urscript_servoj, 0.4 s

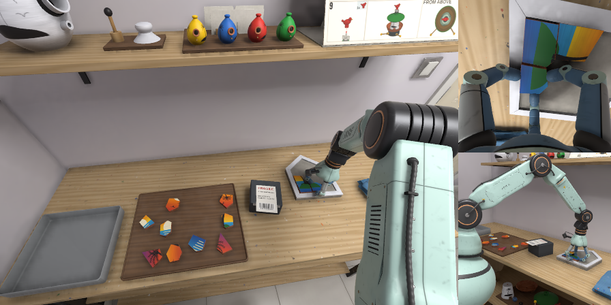R joints 27 45 87 11 45 -11, 476 -242 22, -2 8 -100, 91 -41 -6, 42, tips 0 -31 133, 25 14 132, -23 13 132. Torso joints 266. Base. Head -8 45. Camera 54 199 717, 70 -10 -71, -14 -99 0
servoj([0.4764, 0.7817, 1.5161, 0.1853, 0.7822, -0.1840])
rq_move(180)
set_thumb([0.000, -0.031, 0.133])
set_index([0.025, 0.014, 0.132])
set_middle([-0.023, 0.013, 0.132])
set_torso([0.266])
set_base([0.000, 0.000, 0.0000])
set_head([-0.1390, 0.7862])

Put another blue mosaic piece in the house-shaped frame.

servoj([0.4764, 0.7804, 1.5182, 0.1854, 0.7818, -0.1843])
rq_move(173)
set_thumb([0.000, -0.034, 0.136])
set_index([0.027, 0.015, 0.132])
set_middle([-0.025, 0.014, 0.132])
